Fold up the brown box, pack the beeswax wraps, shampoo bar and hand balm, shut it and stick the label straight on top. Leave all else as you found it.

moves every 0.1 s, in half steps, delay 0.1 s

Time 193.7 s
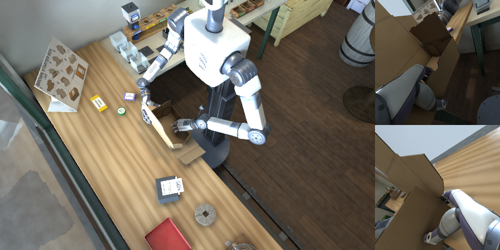C560 R454850468577530444437519425096t516490622i521604624m504606625r488607621l472604602e482796567 L495864452486598513598516485060t516487624i521416625m504409624r488416622l472418609e594793405

Ri500495502
Ri500495501
Rt500502500
Ri500498500
Ri500498500
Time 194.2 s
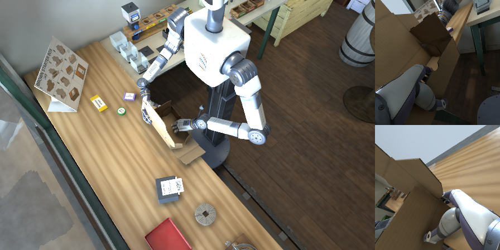C560 R454850468577530444437519425096t516490623i521600625m504606625r488607621l472604602e482796567 L495864452486598513598516485060t516487624i521416625m504409624r488416622l472418609e594793405

Ri500496501
Ri500495502
Ri500494502
Rt500501501i500495501
Ri500497500
Ri500499500
Rt499501500i499498500
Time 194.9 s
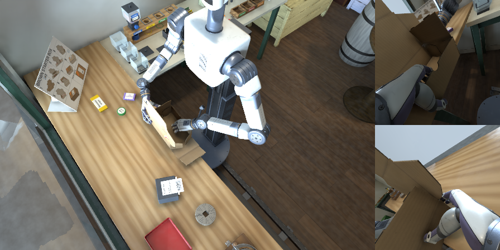C560 R454850468577530444437519425096t516491623i521598626m504606625r488607621l472604602e482796567 L495864452486598513598516485060t516487624i521416625m504409624r488417622l472418609e594793404

Rt499501500i499498500
Rt499501500
Rt500502500i500497501
hold
Ri500496501
Ri500495501
Ri500494502
Ri500494502
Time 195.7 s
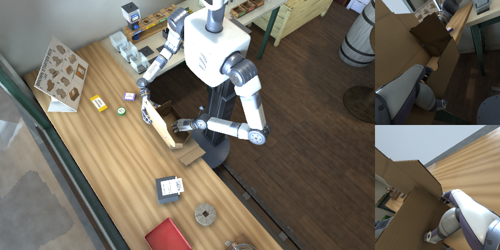C560 R454850468577530444437519425096t516492623i521599626m504606625r488607621l472604602e482796567 L495864452486598513598516485060t516487624i521416625m504409624r488417622l472418609e594793404

Ri500495501
Ri500497500
Ri500500499
Ri500503499 L509520496501500491500
Ri500505498
Ri500507498
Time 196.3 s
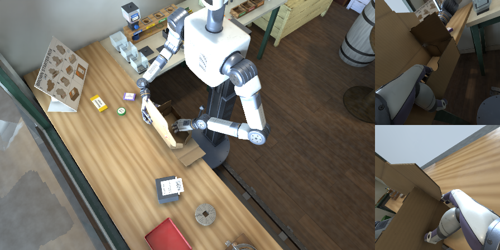C560 R454850468577530443437519425095t515492623i521596627m504606625r488607621l472604602e482796567 L495864452486598513598516485060t515487624i521416625m504409624r488417621l472418609e593793404

Ri500508497
Ri500508497
Ri501508497
Ri501508497
Ri501508497
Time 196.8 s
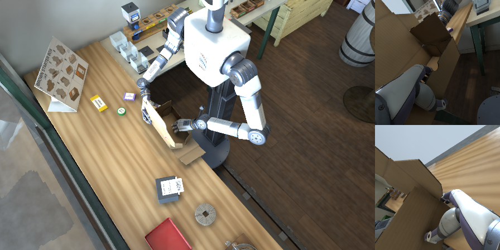C560 R454850468577530444437519425096t515492623i521602625m504606625r488607621l472604602e482796567 L495864452486598513598516485060t515487624i521416625m504409624r488417621l472418609e593793404

Ri500505498
Ri500502500
hold
hold
hold
